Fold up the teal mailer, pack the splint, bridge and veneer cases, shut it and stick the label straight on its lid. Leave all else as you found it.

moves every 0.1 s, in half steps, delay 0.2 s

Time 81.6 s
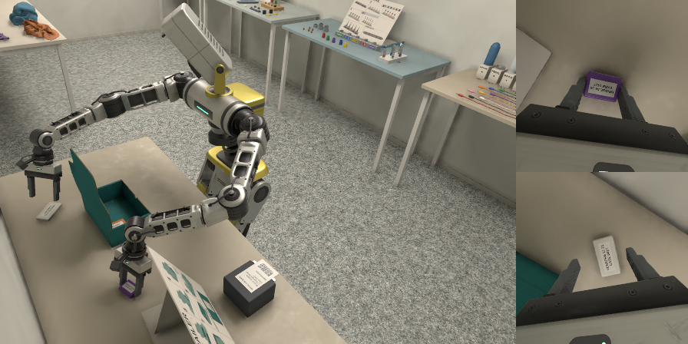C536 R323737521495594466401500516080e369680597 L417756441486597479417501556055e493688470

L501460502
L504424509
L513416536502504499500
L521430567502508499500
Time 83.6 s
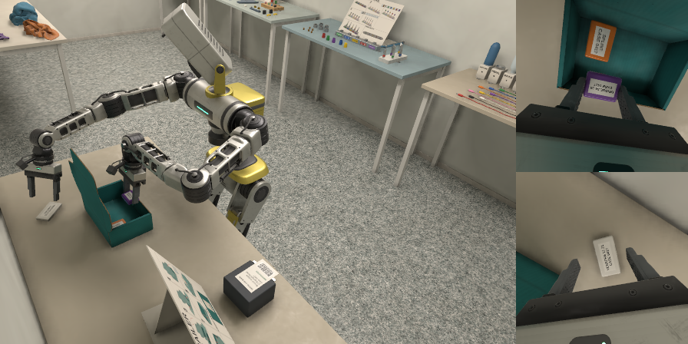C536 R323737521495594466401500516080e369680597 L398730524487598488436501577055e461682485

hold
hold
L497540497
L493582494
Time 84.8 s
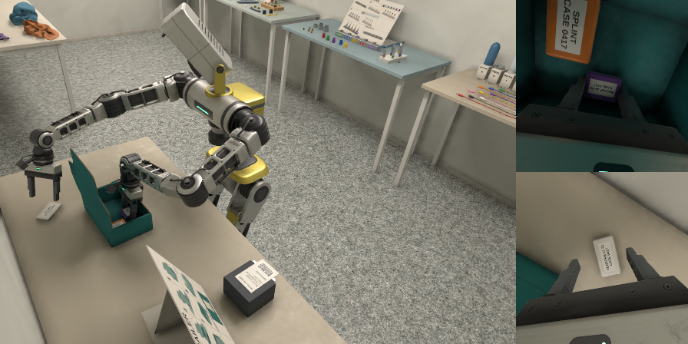C536 R323737521495594466401500516080e369680597 L395755525487599489437500577065e460694490

hold
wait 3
R497540503501496502497 L504446505e495470489
R494578507501494502496 L508394508e494448481
R498588505500494500496 L510376504501502502500e499442477
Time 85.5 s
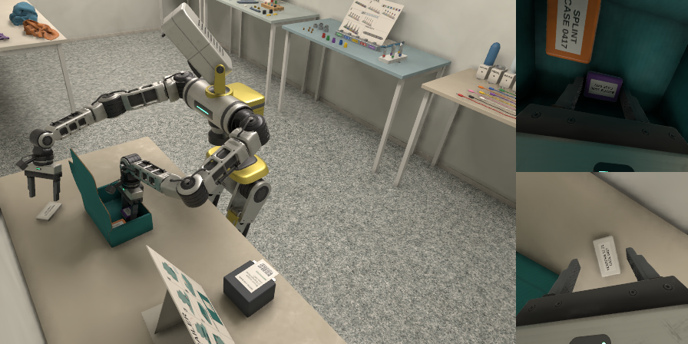C536 R323738521495594466401500516080e369681597 L395754525487599489437501577063e460692489

R498572501 L515388494502508504496e509448475
R500542500500500500496 L528414462500524511500
R500514500 L539442432501540519496
R500500500501500502496 L546460412502552525500
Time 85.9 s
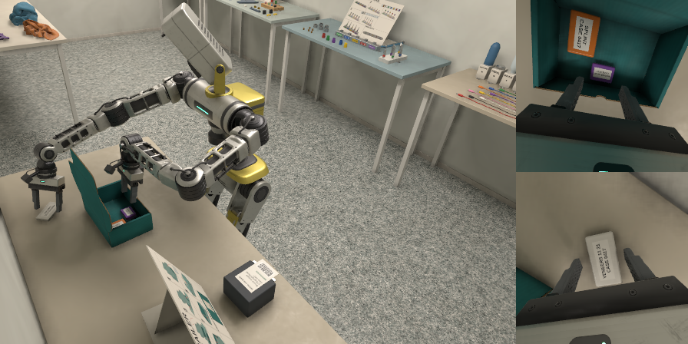C536 R322754522496594466401500512073e374687591 L397732525485598490439499579059e461683485

R500500500 L550466406503556529496
R498500501500500500496 L551468405503558529500
L550468406503558529496
R500500500500500500496 L544470408503558529500
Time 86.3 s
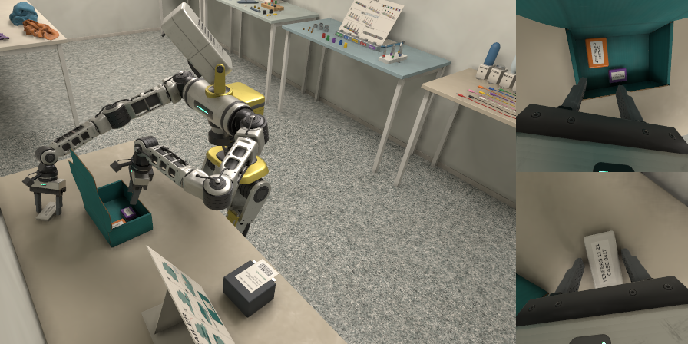C536 R322756522495594466401499512061e374687590 L408721506463593503476488596051e494680468

L536470414502558530496
R500500500500500500496 L513470423502558530500
L491472432502558530496
R498500501500500500496 L467476442502558530500
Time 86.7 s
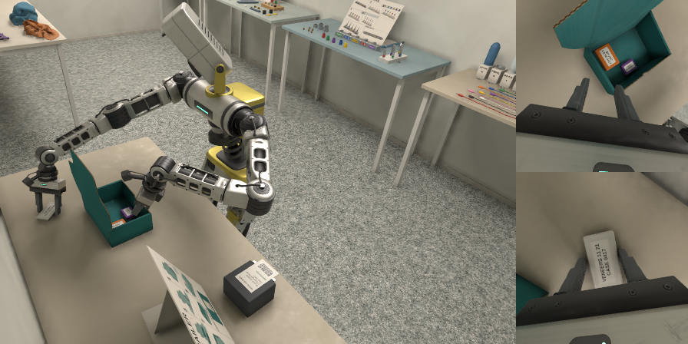C536 R322756522496594466401500512057e374687590 L415715489450584521516485598043e513679467

L451480449502558530500
R500502500500500500496 L447482455501556528500
L452482457500552526500
L469488472500536520500
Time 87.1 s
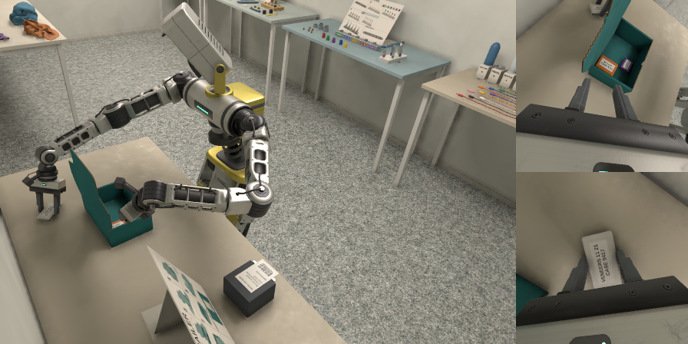C536 R322755522495594466401499512050e374687590 L410709475447572545558491581039e508682468

L486494488
hold
hold
R499462503500502500500
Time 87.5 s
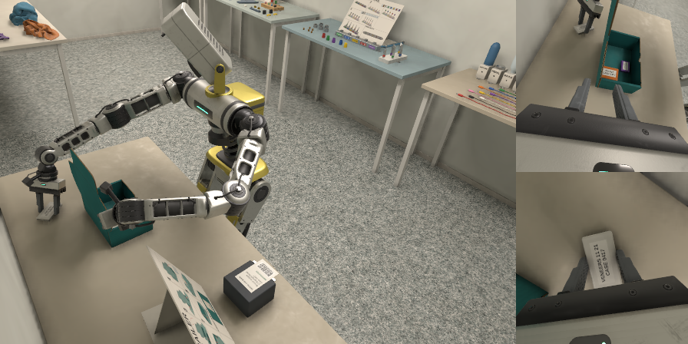C536 R322756522495594466401500512049e374687590 L403706470452564560578500563039e493683469

R499428509
R504420535502508499500 L500500500500500500500
R508436562503514497500
R510448587505520496500e465476614
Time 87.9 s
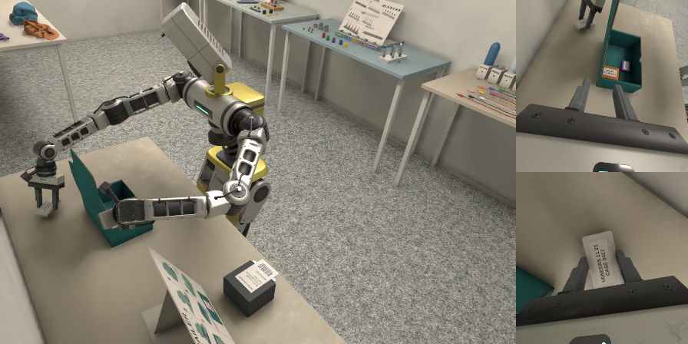C536 R322746524495594466401499514049e368684601 L403706469451565559577500563039e493682469

R516452600505526496500e474472619 Le504494498
R532460597505528496500e485478610
R547466582507526495500e495478593
R573474556507526495500
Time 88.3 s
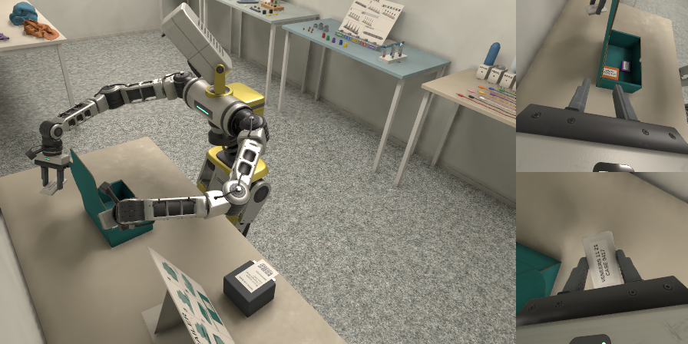C536 R324736540491595470404500527049e363680620 L403707469452564559577500563039e493682469

R596482532507526495500
R609486517507526495500
R612488509507526495500
R602492490505526496500
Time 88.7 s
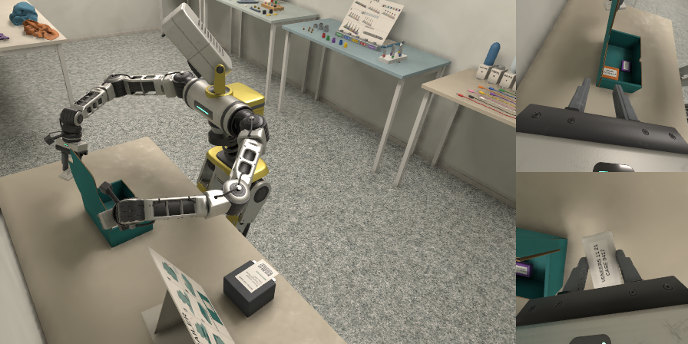C536 R342730553488597477412501548049e363676637 L403706469451564559577500563039e493682469

R589498465505526496500
R573504437507526495500
R560508416507526497500e502504391
R554510406506524498500e512504382
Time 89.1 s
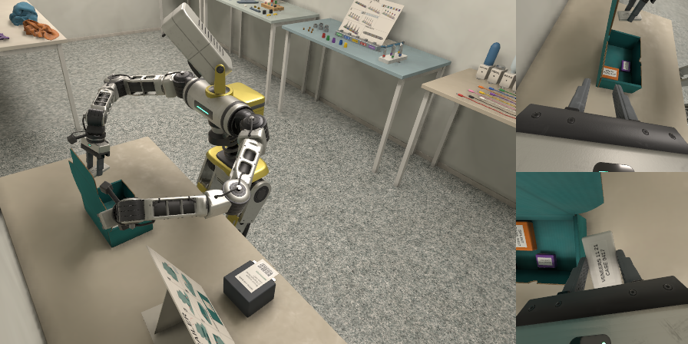C536 R363728549487598483423501564049e363678627 L403706469451564559577500563039e493682469

R548508408504524498500e520504392
R532506441502516499500
R512502478
hold
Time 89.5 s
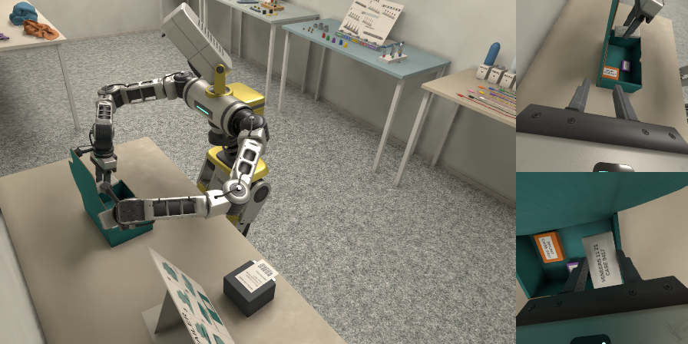C536 R374730530486599490436499577049e366678605 L403706469451565559577500563039e493682469

hold
R496540495
R492580492
R490598491
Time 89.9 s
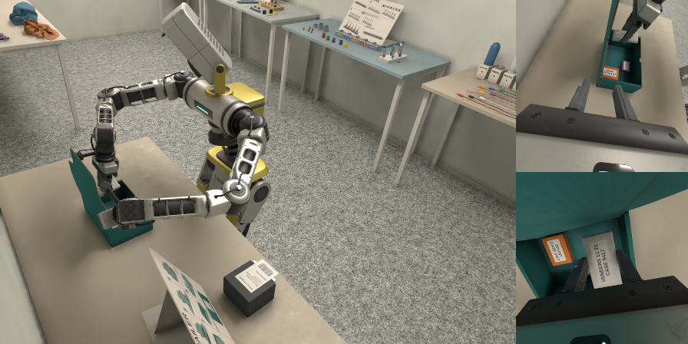C536 R374731529486598489437499578049e366680605 L403706469451564559577500563039e493682469

R490592491
R496570495
R499544498500498500508
R500520500
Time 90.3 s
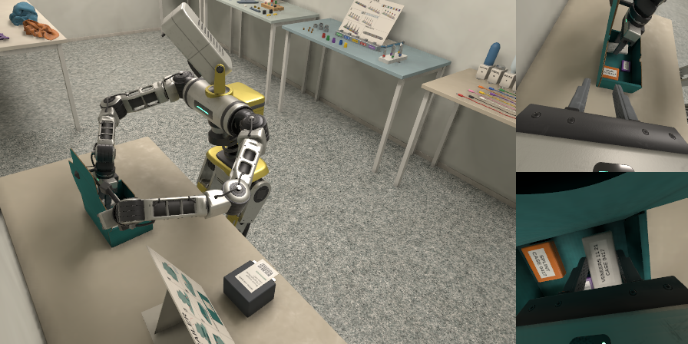C536 R372751527486599490437499577049e369689603 L403706469451565559577500563039e493682469

R501510502499500498510
R501502502500500500508
R500498500
hold
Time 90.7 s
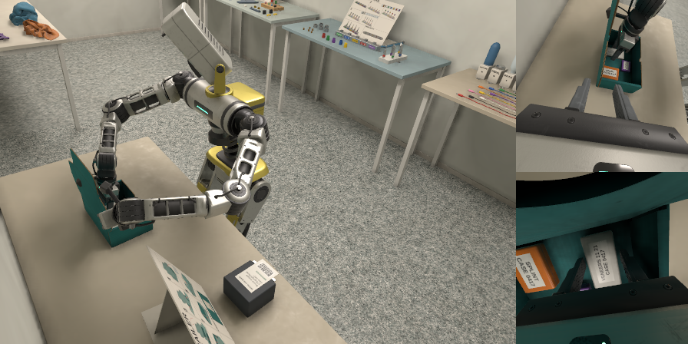C536 R372755527486598489436500577060e369690603 L403707469451564559577500563039e493682469

hold
hold
hold
R503450503e489472505
R508400508e482448508
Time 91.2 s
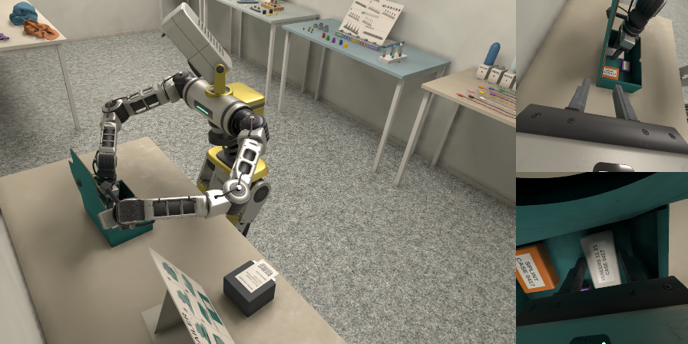C536 R372755527486598489436499577058e370690603 L403706469451564559577500563039e493682469

R508380510e482444510
R507388512499494498496e485448511
R496408526497478499500
R486428538494460500494
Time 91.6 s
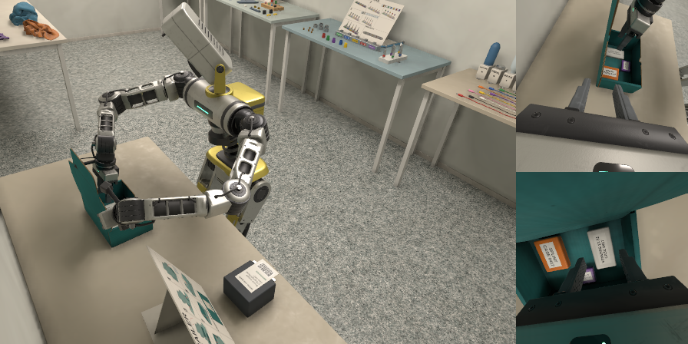C536 R374732529486598488435500576056e366679606 L403707469451564559577500563039e493682469

R479444548492448501500
R476452551491442499496
R474454552491440499500
R474452552489438500496
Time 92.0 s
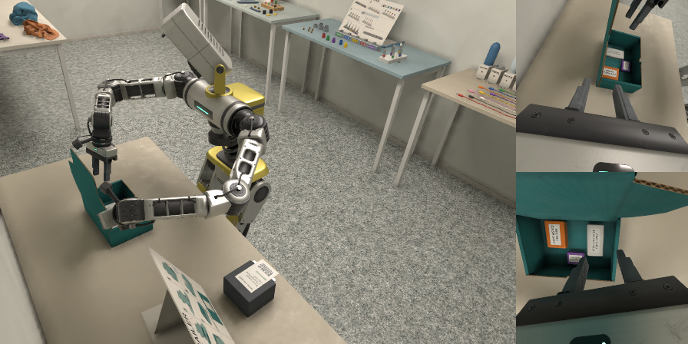C536 R371720537490598480415503553046e363675616 L403706469451564559577500563039e493682469

R472454548490438502500
R471458540490440502500
R463464520489440500500
R454470498489438500500
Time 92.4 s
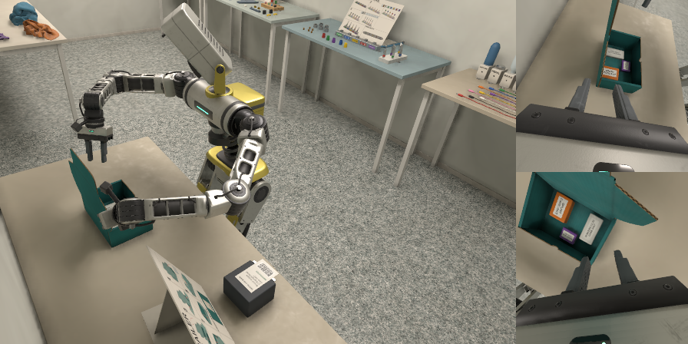C536 R364709549503595470400504505042e363672636 L403706469451564559577500563039e493682469

R447476477490438502500
R443480461490438502497e495488446
R438482456490440502497e496484428
R442484459490444502500e499486420
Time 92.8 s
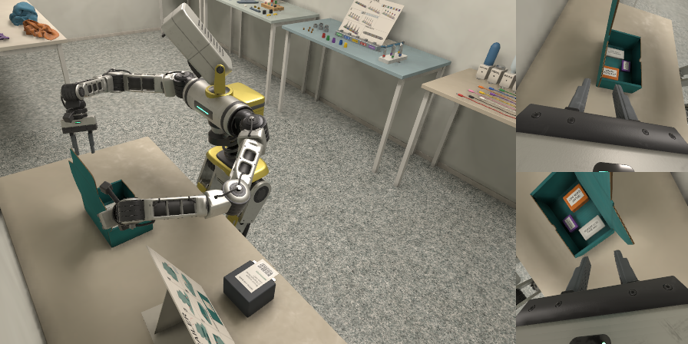C536 R353703545518593467409503460039e362670631 L403706469451565559577500563039e493682469

R465492473494464502500e503494445
R487498490
R498500501499498503500
hold
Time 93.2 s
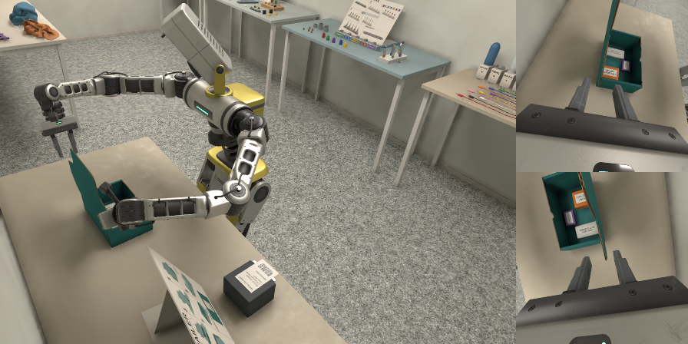C536 R345701539526591469423500436039e362669619 L403706469451564559577500563039e493682469

hold
R505524491502502499496 L485518515506500504495
R508548484504502498491 L470536532511500506490
R509562481503500497500 L463544537516500506500
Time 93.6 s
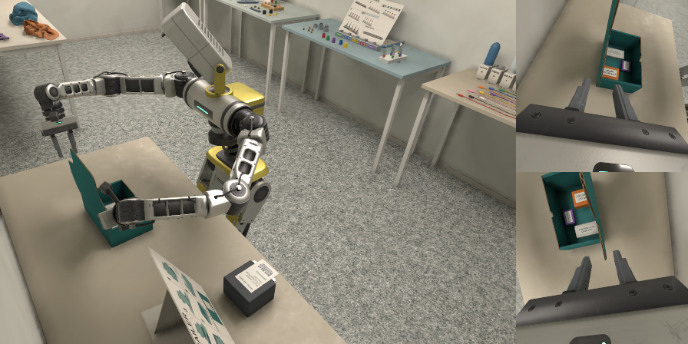C536 R345703539525591468423500437035e362670619 L402708470451563560577500563034e493683469

R510556483 L466538534514498507500
R507534491 L481524521509498505500
R503510497
L500500500
